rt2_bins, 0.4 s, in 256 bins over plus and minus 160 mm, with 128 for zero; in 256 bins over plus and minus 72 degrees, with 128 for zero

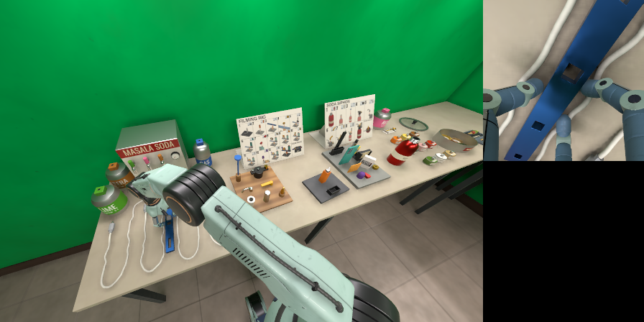R 486 407 795, 0 -1 -100, 0 100 -1, 46, tips 0 -33 147, 26 15 147, -26 15 146. Base. Head -19 46. Camera 49 184 1520, 66 -23 -72, -32 -95 0

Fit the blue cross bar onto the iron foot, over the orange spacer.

0 128 128 128 128 128 128 187 128 128 128 125 126 128 131 126 128 128 128 128 128 128
